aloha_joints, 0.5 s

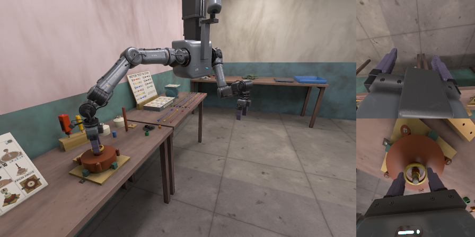R joints 19 98 -91 50 -26 45 7, 68 -870 925, 0 0 -100, -90 44 0, 58. L joints 24 -10 -40 89 19 -115 27, 461 -44 949, 0 0 -100, 7 -100 0, 94. Torso joints 487. Base. Camera 890 -1097 1374, -65 66 -38, 72 70 -3
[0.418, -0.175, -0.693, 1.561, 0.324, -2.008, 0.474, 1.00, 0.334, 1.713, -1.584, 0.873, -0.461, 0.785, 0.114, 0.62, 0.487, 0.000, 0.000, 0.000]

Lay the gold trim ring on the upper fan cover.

[0.418, -0.175, -0.693, 1.561, 0.324, -2.008, 0.474, 1.00, 0.334, 1.702, -1.589, 0.860, -0.454, 0.785, 0.119, 0.51, 0.487, 0.000, 0.000, 0.000]
